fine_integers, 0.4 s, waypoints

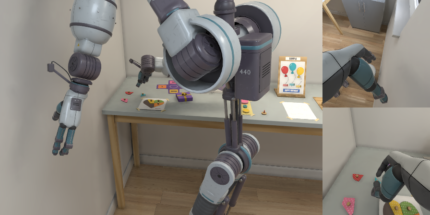R 730 -302 89, 41 12 -90, 30 -95 1, 6, tips 24 39 133, 26 77 136, 9 54 92. L 365 513 272, 58 18 -80, 75 -51 42, 119, tips 21 14 152, 30 -130 154, 6 -130 154. Base. Camera -440 938 788, 56 -69 -45, -79 -62 -2
72963,-30244,8873,-29778,-4599,-6746,617,2403,3915,13313,2617,7742,13574,883,5403,9247,36462,51255,27193,24387,14649,9301,11900,2136,1350,15194,2994,-12958,15361,576,-13009,15449,0,0,0

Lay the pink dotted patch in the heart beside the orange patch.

71888,-26940,7081,-28360,-8340,-6377,583,2420,3975,13313,2579,7734,13562,883,5413,9243,36466,51256,27200,24383,14653,9310,11900,2135,1348,15195,2994,-12955,15362,576,-13005,15449,-7,-4,1
